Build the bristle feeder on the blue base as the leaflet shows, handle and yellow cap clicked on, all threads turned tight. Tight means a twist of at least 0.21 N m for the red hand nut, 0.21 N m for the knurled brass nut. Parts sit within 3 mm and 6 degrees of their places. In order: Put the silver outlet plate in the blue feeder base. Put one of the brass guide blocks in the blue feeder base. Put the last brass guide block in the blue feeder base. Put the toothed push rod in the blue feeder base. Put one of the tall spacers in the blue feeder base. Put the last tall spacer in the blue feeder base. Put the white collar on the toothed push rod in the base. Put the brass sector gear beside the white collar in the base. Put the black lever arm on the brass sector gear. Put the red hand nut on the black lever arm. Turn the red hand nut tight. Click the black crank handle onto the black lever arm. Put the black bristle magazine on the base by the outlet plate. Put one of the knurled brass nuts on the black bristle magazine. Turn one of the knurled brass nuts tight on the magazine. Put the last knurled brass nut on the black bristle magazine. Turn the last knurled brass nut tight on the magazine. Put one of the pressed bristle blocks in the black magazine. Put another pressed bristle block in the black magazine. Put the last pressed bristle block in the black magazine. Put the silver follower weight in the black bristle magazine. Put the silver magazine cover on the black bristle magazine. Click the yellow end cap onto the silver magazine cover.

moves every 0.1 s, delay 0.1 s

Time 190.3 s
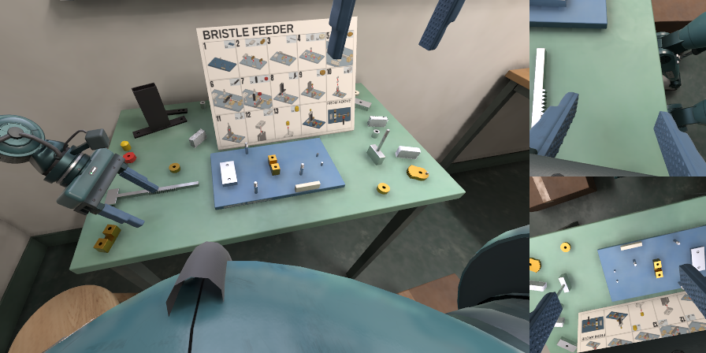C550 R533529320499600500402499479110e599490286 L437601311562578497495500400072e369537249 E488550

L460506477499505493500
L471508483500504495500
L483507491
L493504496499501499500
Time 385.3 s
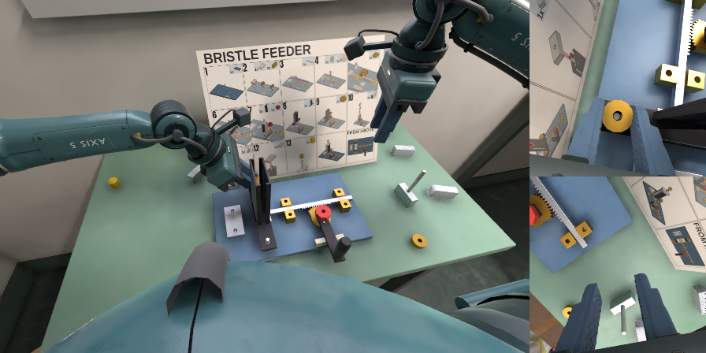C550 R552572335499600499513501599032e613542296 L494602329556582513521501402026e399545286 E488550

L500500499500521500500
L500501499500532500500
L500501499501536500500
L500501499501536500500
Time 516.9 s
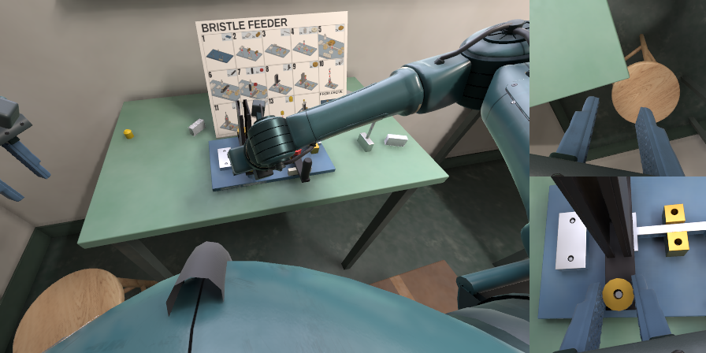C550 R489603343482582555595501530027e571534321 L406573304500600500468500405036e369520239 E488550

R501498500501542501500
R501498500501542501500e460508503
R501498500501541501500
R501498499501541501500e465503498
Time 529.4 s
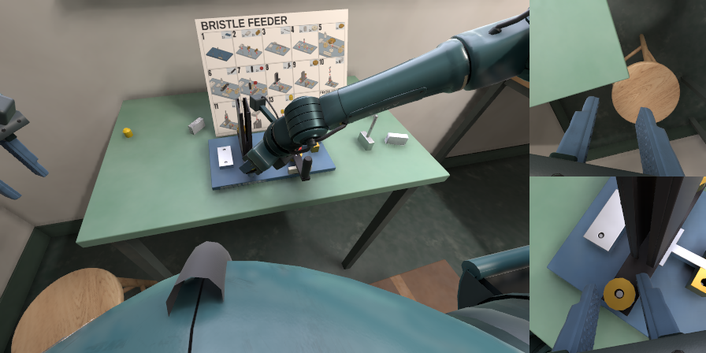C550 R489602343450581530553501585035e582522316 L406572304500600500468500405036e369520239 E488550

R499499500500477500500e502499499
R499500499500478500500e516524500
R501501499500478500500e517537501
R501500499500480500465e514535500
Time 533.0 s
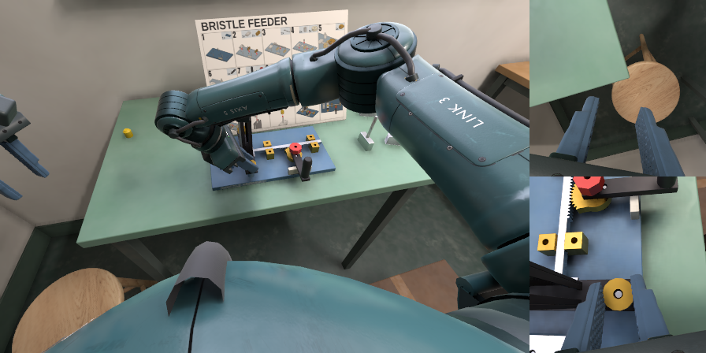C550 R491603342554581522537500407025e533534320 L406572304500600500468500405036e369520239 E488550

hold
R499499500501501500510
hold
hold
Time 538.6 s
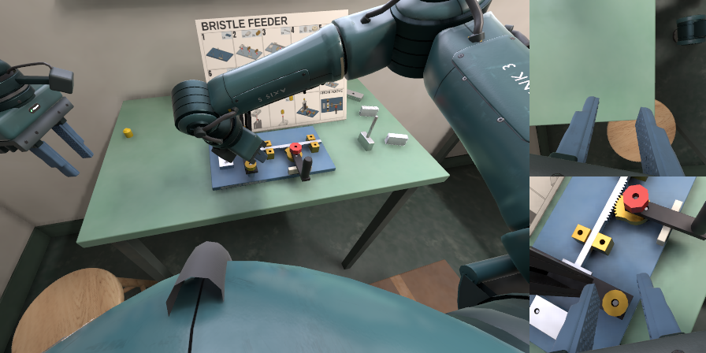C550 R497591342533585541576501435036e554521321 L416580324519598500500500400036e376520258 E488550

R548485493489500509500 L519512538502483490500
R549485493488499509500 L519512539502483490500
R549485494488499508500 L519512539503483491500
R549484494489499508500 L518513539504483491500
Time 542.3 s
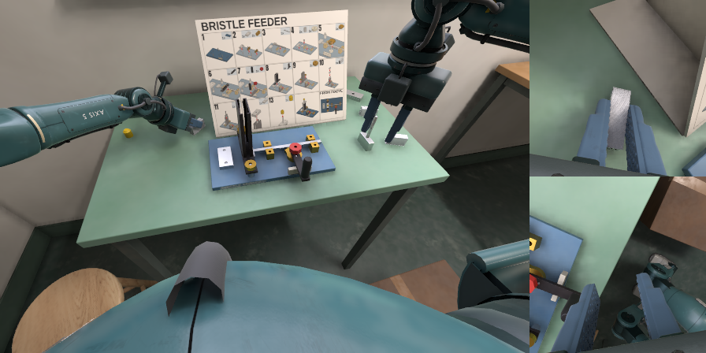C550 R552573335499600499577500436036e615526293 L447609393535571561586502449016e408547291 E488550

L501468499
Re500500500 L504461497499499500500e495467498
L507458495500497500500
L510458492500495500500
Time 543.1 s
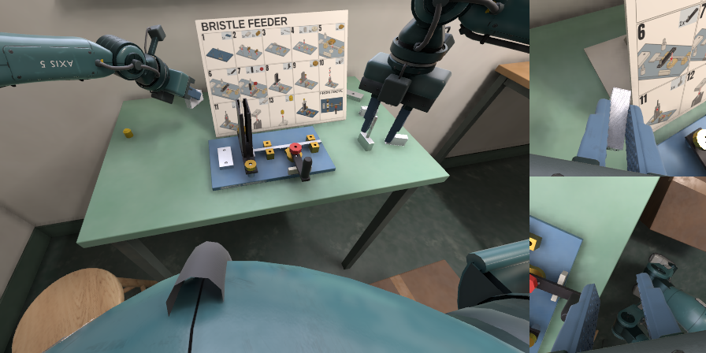C550 R552573335499600499577500436036e615526293 L453581388528571565591502458016e407519288 E488550

L529476473499484500500e513469493
L532479471500482499500e512480496
L533481471500482499500e517482498
L533482470500482499500
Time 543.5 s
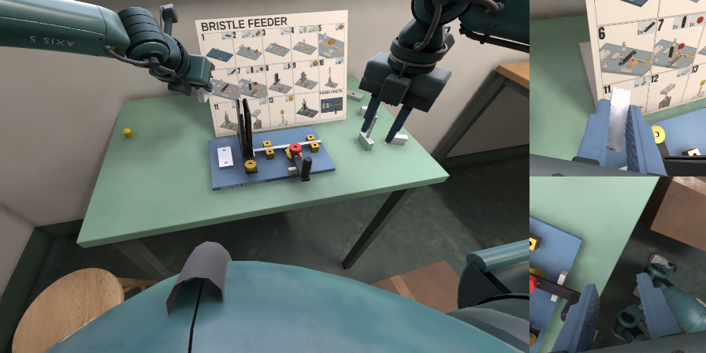C550 R552573335499600499577500436036e615526293 L464571377514571569598502479016e412505285 E488550

L533482470500481500500
L533484470500481500500
L531486472500483500500
L527490475500485500500
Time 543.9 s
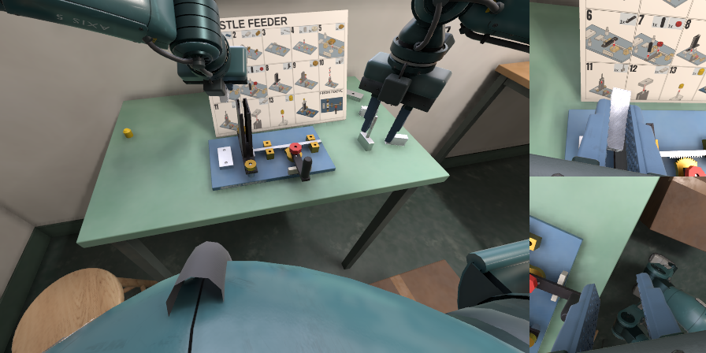C550 R552573335499600499577500436036e615526293 L478563365495570571600501505016e425496285 E488550

L518501482500490500500
L511511490500494500500
L504512496
hold
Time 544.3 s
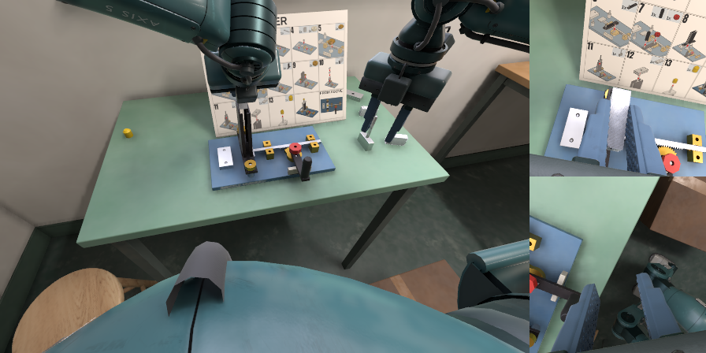C550 R552573335499600499577500436036e615526293 L487563357484570570598501521016e436494286 E488550

hold
hold
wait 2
L499500501
hold
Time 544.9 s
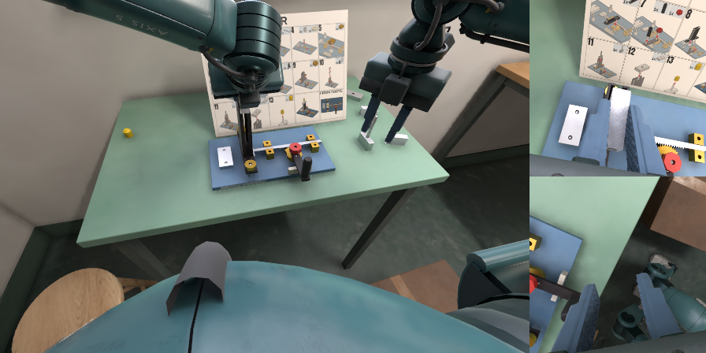C550 R552573335499600499577500436036e615526293 L487564357484570570598501521016e436494286 E488550

hold
hold
L500500504
L499500508499500499500e502501501
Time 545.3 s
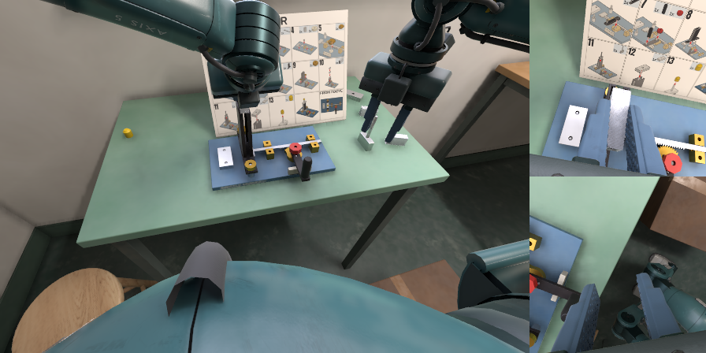C550 R552573335499600499577500436036e615526293 L487564357484570570598501521016e436494286 E488550

L499500509
L499500508
L499501506
L499502504
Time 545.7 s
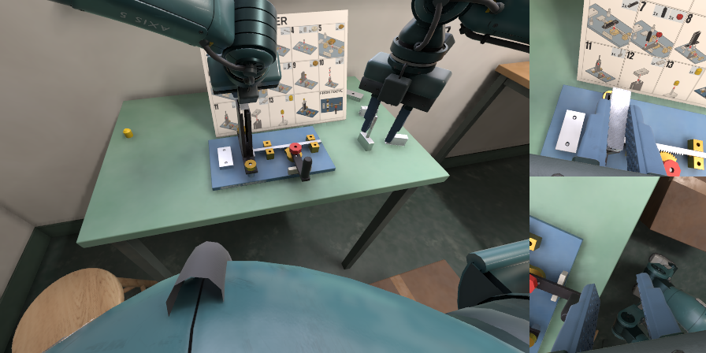C550 R552573335499600499577500436036e615526293 L486564361485571569598501521016e436495286 E488550

L500502502
L500504501
L500506500
L500509500
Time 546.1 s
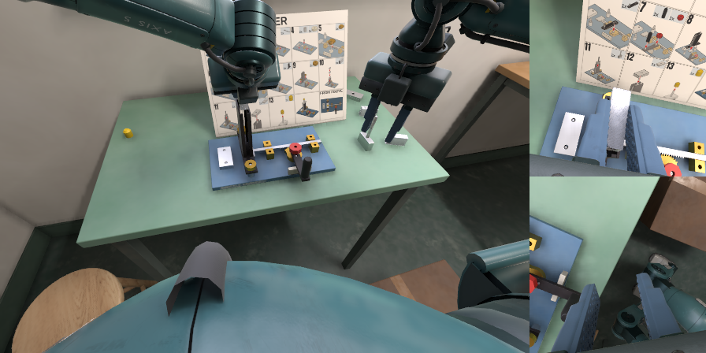C550 R552573335499600499577500436036e615526293 L486565362485570569598501521016e436496287 E488550

L500510499
L500510499
L500506500
hold
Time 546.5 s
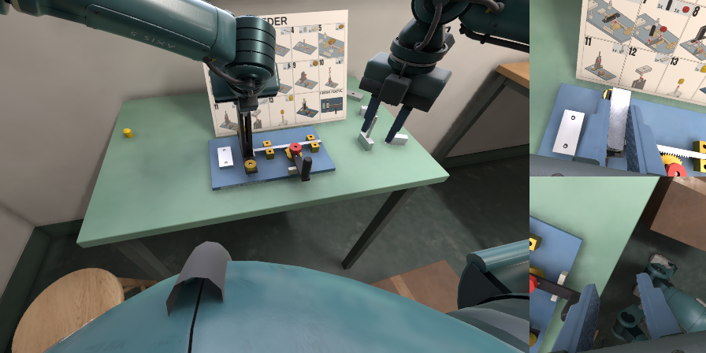C550 R552573335499600499577500436036e615526293 L486569361485570569598501521016e437498288 E488550

hold
hold
R504503509502498498536e499497501 L500500500500500500513
R509508520504495496500e497497503 L500499500
R514513532507492495500 L500490500
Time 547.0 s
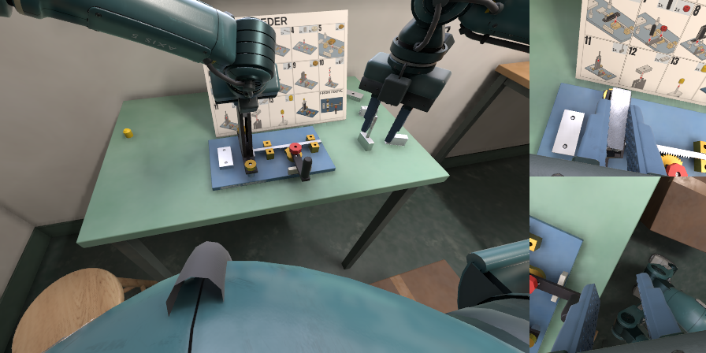C550 R553573336500600501578500437036e615525293 L486569362485570569598501521016e437498288 E488550

R519516542510491494500 L498482498499500500500
R521518547512490493500 L489484492497500499500
R521519548512489492500 L477494485494500499500
R521519549513489492500 L465501477491500498500e465491487
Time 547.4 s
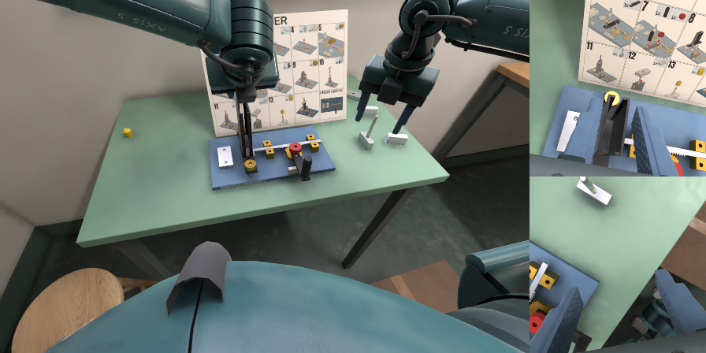C550 R560579352507599514585501447072e613526295 L484564360485572568598501521029e434495286 E488550

R521518549514489493500 L457504470488500498500
R521518549514489494500 L453505466487500497500
R520518549514488495500 L452506466487500497500
R519518550514488495500e496506505 L452506467486499497500
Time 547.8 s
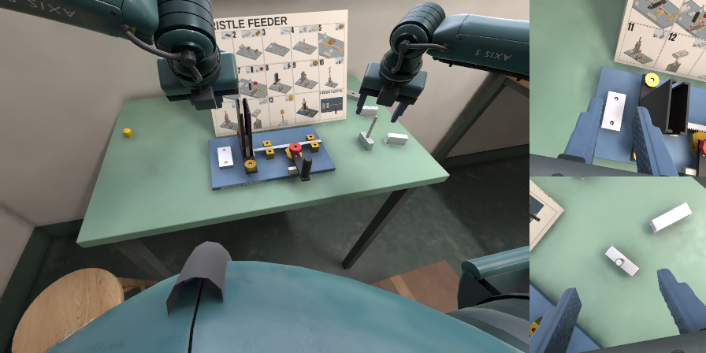C550 R568587372513594533592500461072e611529298 L468565349488582556598500521029e416493280 E488550

R520517549514489496500 L452506466486499498500
R519517549514489497500 L451506466486500498500e457506470
R519518549515489497500 L451506466486500498500e459509468
R518517548515489497500 L452505466486500497500e462513467
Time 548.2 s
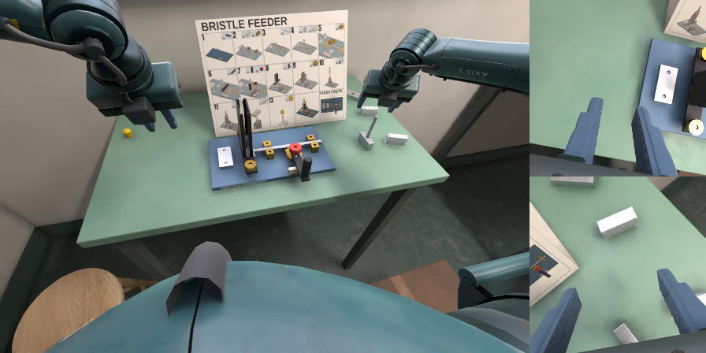C550 R576594393512585552597501477072e609533301 L448568335491591540598500521029e397495268 E488550

R517517545514489498500 L452506466486500497500e464516465
R513515535511491499500 L452505466487500498500e467519466
R509513523508494500500 L451505466486500498500e467527467
R504507512 L451504465486500498500
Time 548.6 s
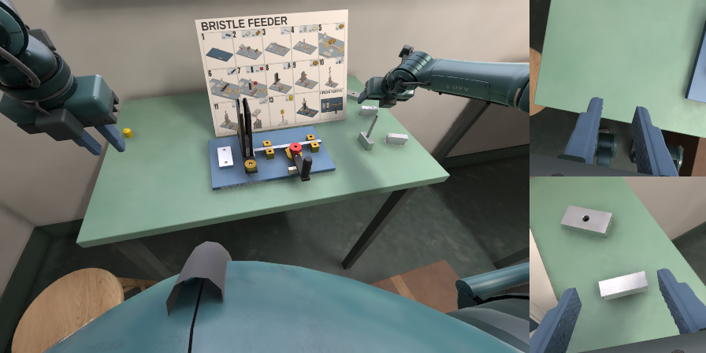C550 R583601411505573568600501491072e604539305 L429570320495597522598500521029e382501254 E488550

L452505466487499498500
L460504472489500498500e482524473
L469503479491500499500e488520482
L482502488494500500500e494512491
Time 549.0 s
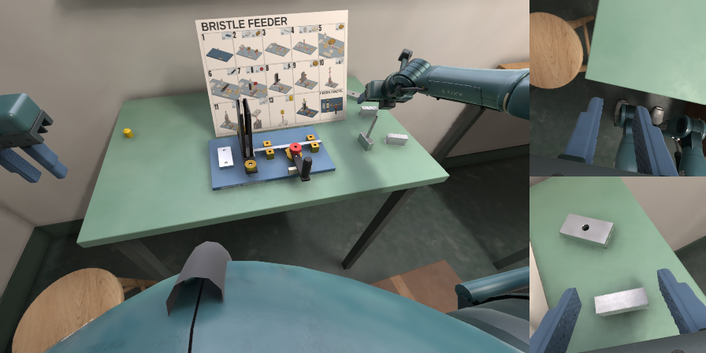C550 R584603414504571570600501494072e603541306 L410572307499600505598499521029e371513241 E488550

hold
hold
hold
R499510500
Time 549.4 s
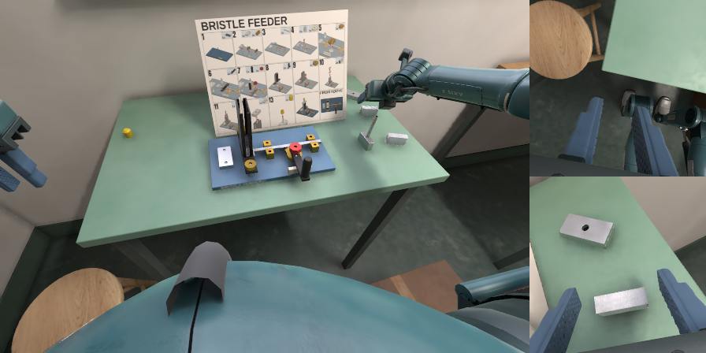C550 R584603414504571571600501494072e603540306 L406572304500600500598500521029e370515238 E488550

R498518500
R498518500500501499500
R499510501
R500505500500500500500
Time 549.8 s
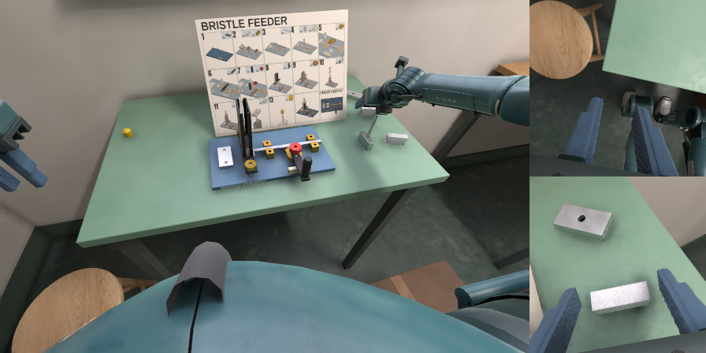C550 R583609414505571571600501493072e601543307 L406572304500600500598500521029e370515238 E488550

hold
hold
R500500500500500500460
R500500500500500500460
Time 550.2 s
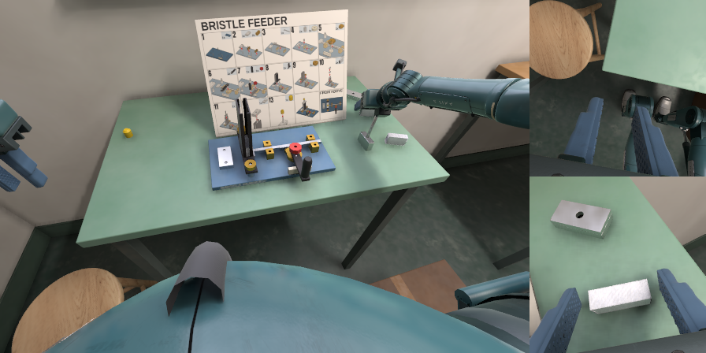C550 R583610414504571571600501493072e601543307 L406572304500600500598500521029e370515238 E488550

R500500500500500500460
R500500500500500500460
R500500500500500500460
R500500500500500500490
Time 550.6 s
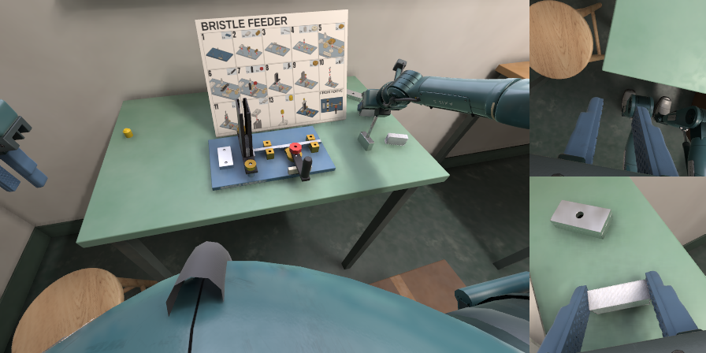C550 R583610414504571571600501493051e601543307 L406572304500600500598500521029e370515238 E488550

R500498500500500500490
R500489500500500500490
R497479499500499500500
R487473494500494500500
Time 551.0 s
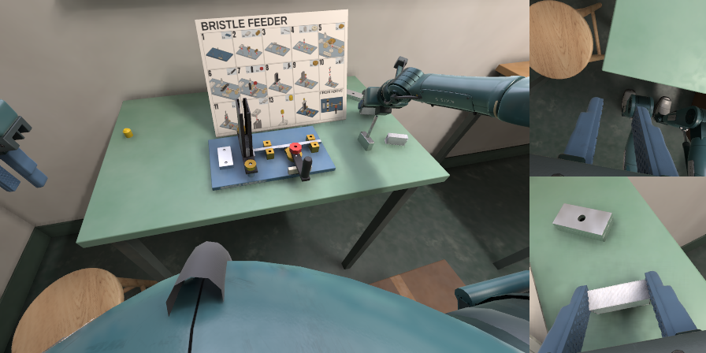C550 R583607414504571571600501493051e602543307 L406572304500600500598501521029e370515238 E488550

R475473489500487500500
R466477485500483500500
R462482483500481501500e509490492 Le500499500
R461485482500480501500
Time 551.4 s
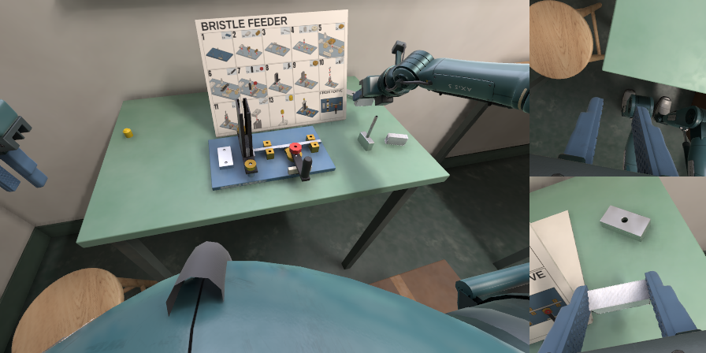C550 R573596409491571570599500512051e606538304 L406572304500600500598500521029e370515238 E488550

R461485482500480500500
R461485482500480500500
R461484482499480500500
R462485481499480500500
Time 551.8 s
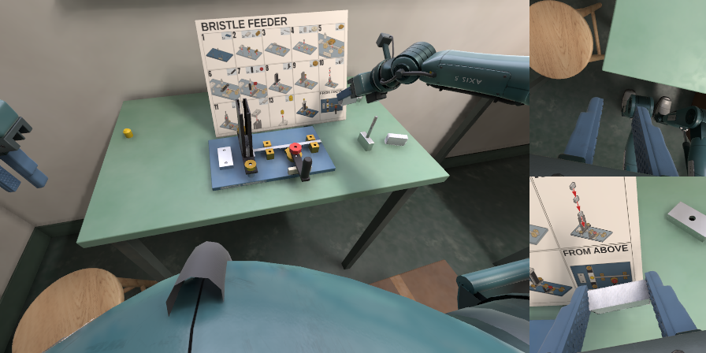C550 R557590401472570565592500539051e609536301 L406572304500600500598500521029e370515238 E488550

R461485481500481500500
R461485481500481501500
R461485481500480501500
R462485480500480500500
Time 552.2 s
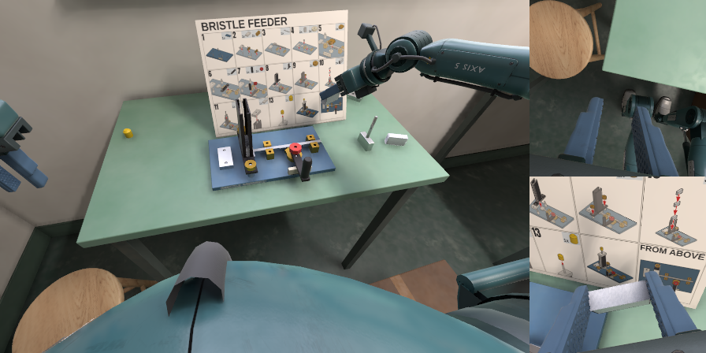C550 R541584393455570555578501563051e609535301 L406572304500600500598500521029e370515238 E488550

R462485480500480500500e493496506
R462484480500480500500
R463484480500480500500
R463485480500480500500
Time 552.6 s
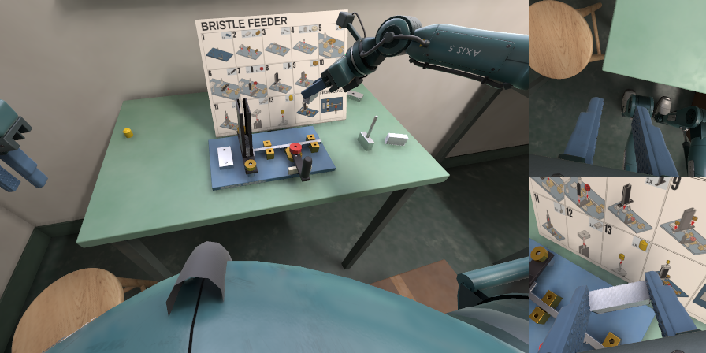C550 R525577385441570540557500582051e606534304 L406572304500600500598500521029e370515238 E488550

R464485480499480500500
R463485480499481500500
R463485480500481500500
R464485480500481500500
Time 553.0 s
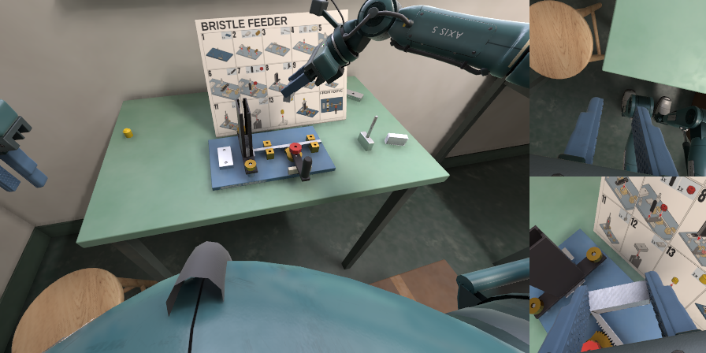C550 R509571376432570522531501595051e600534309 L406572304500600500598501521029e370515238 E488550

R465485479500480501500
R464485479500480501500
R465485480500480500500
R465485480500481500500e471493513
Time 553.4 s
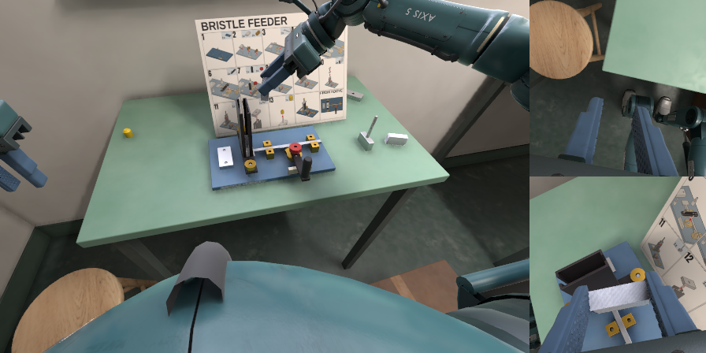C550 R495564368428570502503500600051e591533314 L406572304499600500598501521029e370515238 E488550

R468488481500482500500
R476500486500487500500
R486511492500492500500
R494511497
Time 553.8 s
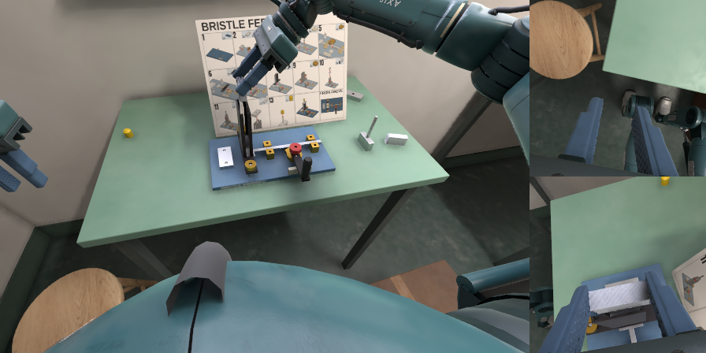C550 R483562361430570486481500598051e580532319 L406572304500600500598501521029e370515238 E488550

R498504499
hold
hold
hold
hold
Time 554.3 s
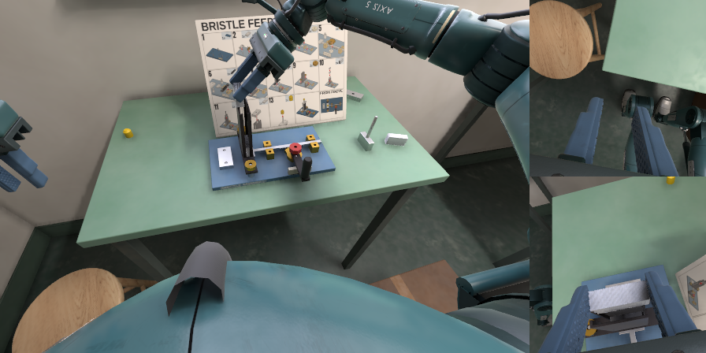C550 R482564360430570485479500598051e578533320 L406572304500600500598500521029e370515238 E488550

R503500498500500499500
R505501496500500498500
R505501496500499498500
R503502497
R502502499500500499500
